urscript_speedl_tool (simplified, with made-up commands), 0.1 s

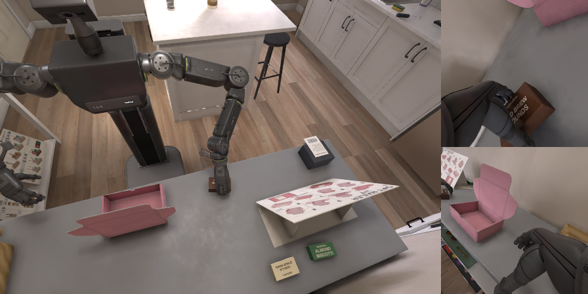R -598 704 262, 32 93 20, 52 0 -85, 77, tips 13 -5 105, 17 84 105, 3 84 106, -11 84 102, -23 84 88. L 55 838 349, 18 98 0, -1 0 100, 81, tips 12 8 104, 18 -87 105, 3 -86 105, -11 -87 102, -24 -86 87. Base. Camera 1689, 6 84 55, 100 -7 0

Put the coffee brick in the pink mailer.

right: speedl(in_tool([0.000, 0.000, 0.000, 0.00, 0.00, 0.00]), a=5)
right: rq_move(12)
right: set_thumb([0.000, 0.000, 0.000])
right: set_index([0.000, 0.000, 0.000])
right: set_middle([0.000, 0.000, 0.000])
right: set_ring([0.000, 0.000, 0.000])
right: set_little([0.000, 0.000, 0.000])
left: speedl(in_tool([0.000, 0.000, 0.000, 0.00, 0.00, 0.00]), a=5)
left: rq_move(0)
left: set_thumb([0.000, 0.000, 0.000])
left: set_index([0.000, 0.000, 0.000])
left: set_middle([0.000, 0.000, 0.000])
left: set_ring([0.000, 0.000, 0.000])
left: set_little([0.000, 0.000, 0.000])
set_base([0.000, 0.000, 0.00])
